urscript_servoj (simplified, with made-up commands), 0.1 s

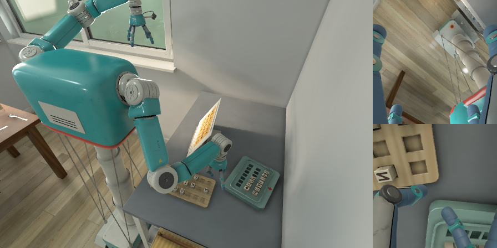R joints -31 24 35 111 37 -96 25, 113 -567 79, -1 0 -100, 59 -81 -1, 27, tips 0 -20 123, 96 0 109, 0 20 123, -94 0 111. L joints 113 23 -63 69 -71 107 -14, 418 -16 568, 0 0 -100, 0 -100 0, 126, tips 0 73 123, 73 0 123, 0 -73 123, -73 0 123. Torso joints 674. Base. Camera -476 -656 894, 70 30 -65, 39 -92 0
right: servoj([-0.5437, 0.4109, 0.6067, 1.9344, 0.6408, -1.6836, 0.4328])
right: rq_move(200)
right: set_thumb([0.000, -0.020, 0.123])
right: set_index([0.096, 0.000, 0.109])
right: set_middle([0.000, 0.020, 0.123])
right: set_ring([-0.094, 0.000, 0.111])
left: servoj([1.9648, 0.4024, -1.1014, 1.2119, -1.2413, 1.8713, -0.2528])
left: rq_move(0)
left: set_thumb([0.000, 0.073, 0.123])
left: set_index([0.073, 0.000, 0.123])
left: set_middle([0.000, -0.073, 0.123])
left: set_ring([-0.073, 0.000, 0.123])
set_torso([0.674])
set_base([0.000, 0.000, 0.0000])

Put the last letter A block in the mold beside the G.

right: servoj([-0.6224, 0.3747, 0.5268, 2.0564, 0.6298, -1.6701, 0.3656])
right: set_thumb([0.000, -0.021, 0.124])
right: set_ring([-0.097, 0.000, 0.108])
